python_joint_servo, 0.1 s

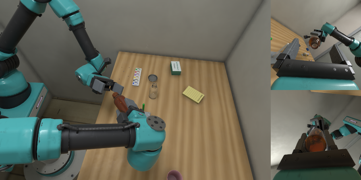R joints -6 51 62 50 92 -159, 681 -53 265, -35 89 -29, -54 -44 -72, 47. L joints -1 40 119 138 77 44, 616 32 265, 74 -61 27, -59 -42 69, 94. Camera 726 -351 780, -2 60 -80, 100 4 1
right.servo_j([-0.100, 0.890, 1.075, 0.878, 1.605, -2.780])
right.gripper.move(0.047)
left.servo_j([-0.018, 0.699, 2.082, 2.409, 1.347, 0.763])
left.gripper.move(0.094)

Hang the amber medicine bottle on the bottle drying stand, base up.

right.servo_j([-0.110, 0.880, 1.042, 0.770, 1.572, -2.734])
right.gripper.move(0.038)
left.servo_j([0.045, 0.656, 2.150, 2.349, 1.382, 0.761])
